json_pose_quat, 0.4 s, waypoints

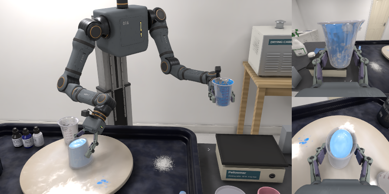R 468 -538 90, 27 -78 -57, -94 -33 0, 77. L 730 8 232, 74 -67 1, -67 -74 -3, 64. Camera 1354 -897 748, -71 56 -43, 63 77 -3
{"right": {"position": [0.468, -0.538, 0.090], "rotation": [0.270, 0.722, -0.512, 0.379], "gripper": 0.077}, "left": {"position": [0.730, 0.008, 0.232], "rotation": [0.246, 0.652, -0.259, 0.668], "gripper": 0.064}}

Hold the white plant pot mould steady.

{"right": {"position": [0.466, -0.537, 0.089], "rotation": [0.267, 0.723, -0.510, 0.382], "gripper": 0.106}, "left": {"position": [0.730, 0.010, 0.232], "rotation": [0.247, 0.652, -0.259, 0.669], "gripper": 0.059}}
